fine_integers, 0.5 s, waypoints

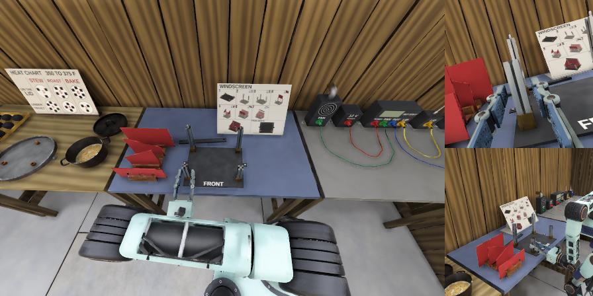R 282 373 69, 98 16 15, 16 -99 0, 44. Head 11 54. Camera -8 149 728, 58 11 -81, 19 -98 0
28220,37300,6901,-19691,-1550,-22873,4385,1921,9437

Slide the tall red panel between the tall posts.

25777,36926,7867,-19771,-1457,-22740,4383,1920,9434
